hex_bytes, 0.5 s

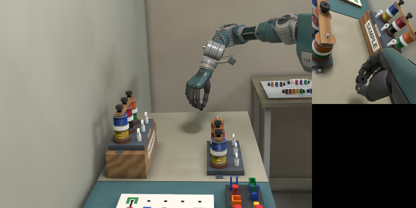R 149 481 1506, -1 100 0, -72 0 -69, 17, tips 15 29 124, 21 62 125, 4 60 125, -13 56 122, -28 58 109. Base. Camera 620, -2 30 95, 100 6 0

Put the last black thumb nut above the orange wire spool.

CDDA496B5809809823F93800800800800800800800800800800800800800800800800800800
